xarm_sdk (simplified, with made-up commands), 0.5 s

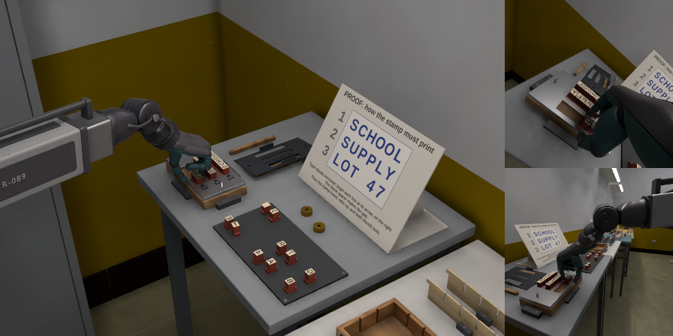R 629 255 50, 0 2 -100, 99 14 0, 13, tips 15 25 122, 15 70 123, 7 36 85, -9 31 77, -18 32 68. Base. Camera 237 -1026 963, 32 76 -56, 91 -41 -4
arm.set_servo_cartesian([628.6, 255.3, 49.8, -179.9, -1.1, 98.1])
arm.set_gripper_position(116)
arm.move_thumb(15.1, 25.2, 121.5)
arm.move_index(15.0, 70.0, 122.7)
arm.move_middle(6.5, 35.7, 84.7)
arm.move_ring(-8.9, 30.8, 77.2)
arm.move_little(-18.1, 31.9, 68.4)
base.move(0.0, 0.0, 0.0)

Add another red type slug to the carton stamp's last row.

arm.set_servo_cartesian([630.0, 246.3, 72.9, -179.9, -1.0, 97.5])
arm.set_gripper_position(119)
arm.move_thumb(15.2, 24.9, 121.6)
arm.move_index(15.2, 70.7, 122.6)
arm.move_middle(6.6, 36.7, 86.7)
arm.move_ring(-8.7, 31.2, 77.8)
arm.move_little(-18.1, 32.2, 70.9)
